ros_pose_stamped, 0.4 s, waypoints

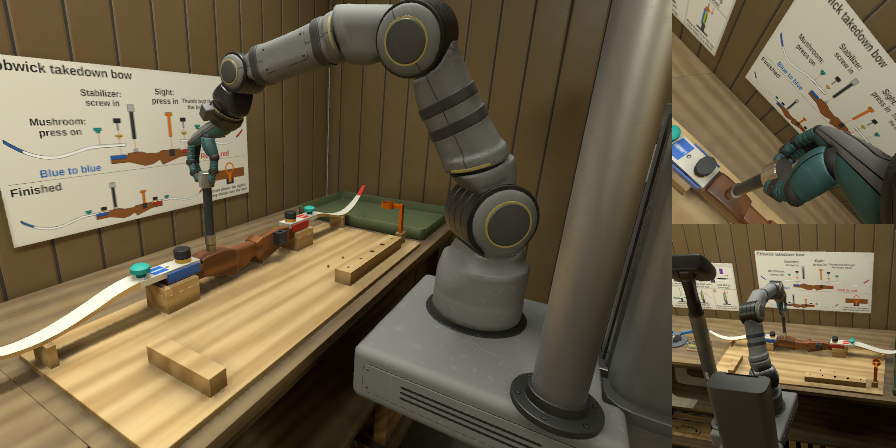R 582 71 247, -2 1 -100, 100 -3 -2, 22, tips 13 22 104, 20 56 105, 5 57 105. Base. Camera -30 577 388, 50 -82 -29, -85 -53 3
pose: {position: {x: 0.5821, y: 0.0709, z: 0.2470}, orientation: {x: -0.716, y: -0.698, z: 0.002, w: 0.009}}
gripper: {position: 0.0221}
thumb: {thumb_x: 0.0132, thumb_y: 0.0218, thumb_z: 0.1044}
index: {index_x: 0.0198, index_y: 0.0559, index_z: 0.1052}
middle: {middle_x: 0.0051, middle_y: 0.0571, middle_z: 0.1048}
base: {forward: 0.0000, left: 0.0000, turn_left: 0.000}

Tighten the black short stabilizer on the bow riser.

pose: {position: {x: 0.5840, y: 0.0703, z: 0.2478}, orientation: {x: -0.966, y: -0.258, z: -0.001, w: 0.000}}
gripper: {position: 0.0075}
thumb: {thumb_x: 0.0160, thumb_y: 0.0478, thumb_z: 0.0950}
index: {index_x: 0.0180, index_y: 0.0429, index_z: 0.1013}
middle: {middle_x: 0.0047, middle_y: 0.0448, middle_z: 0.1000}
base: {forward: -0.0001, left: -0.0001, turn_left: 0.000}
